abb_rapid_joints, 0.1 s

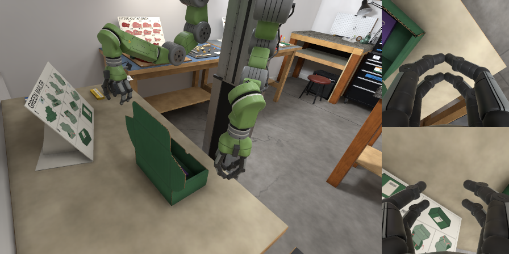R joints 0 -15 59 69 117 152 7, 475 -197 167, -1 1 -100, -33 94 1, 59, tips 18 -38 146, 18 37 147, -18 37 147, -18 -37 147. L joints 30 -32 68 70 50 -135 -29, 380 368 129, 0 0 -100, -65 76 0, 0, tips 19 5 146, 18 -8 146, -18 -8 146, -18 4 146. Torso joints 800. Base. Camera 821 626 611, -58 -59 -56, -75 65 9
T_ROB_R: MoveAbsJ [0.0,-14.6,59.3,69.2,117.1,151.7,7.3], vmax, fine, tool0;
T_ROB_R: g_MoveTo 58.9;
T_ROB_R: Set_thumb [18.1,-37.9,146.5];
T_ROB_R: Set_index [18.4,37.0,146.6];
T_ROB_R: Set_middle [-18.4,36.9,146.6];
T_ROB_R: Set_ring [-18.4,-37.2,146.8];
T_ROB_L: MoveAbsJ [29.7,-31.7,68.5,69.5,50.4,-135.2,-28.6], vmax, fine, tool0;
T_ROB_L: g_MoveTo 0.0;
T_ROB_L: Set_thumb [18.6,5.3,146.0];
T_ROB_L: Set_index [18.4,-7.8,146.1];
T_ROB_L: Set_middle [-18.4,-8.5,145.8];
T_ROB_L: Set_ring [-18.4,4.5,146.2];
Set_torso [799.9];
Set_base [0.0,0.0,0.0];

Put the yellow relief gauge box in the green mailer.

T_ROB_R: MoveAbsJ [7.4,-15.9,59.2,68.9,120.7,146.8,-4.2], vmax, fine, tool0;
T_ROB_R: g_MoveTo 59.3;
T_ROB_R: Set_thumb [18.1,-37.8,146.5];
T_ROB_R: Set_index [18.4,37.3,146.7];
T_ROB_R: Set_middle [-18.4,37.7,147.1];
T_ROB_R: Set_ring [-18.4,-37.5,146.8];
T_ROB_L: MoveAbsJ [29.7,-31.6,68.5,69.5,50.4,-135.1,-28.5], vmax, fine, tool0;
T_ROB_L: Set_thumb [18.6,2.7,144.7];
T_ROB_L: Set_index [18.4,-4.0,144.5];
T_ROB_L: Set_middle [-18.4,-4.6,144.1];
T_ROB_L: Set_ring [-18.4,1.6,144.2];
Set_base [0.1,-0.1,0.0];
